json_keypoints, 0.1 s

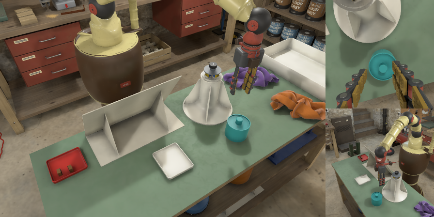R 734 288 1018, -1 0 -100, 24 97 -1, 48. Camera 1241 -362 1637, -63 36 -68, 51 86 -2
{"arm": {"points": [735.3, 288.3, 1138.4, 725.9, 255.2, 1018.5, 742.3, 320.8, 1018.2]}}

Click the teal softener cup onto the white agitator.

{"arm": {"points": [757.5, 288.0, 1109.1, 759.4, 254.0, 989.2, 755.9, 321.5, 989.0]}}
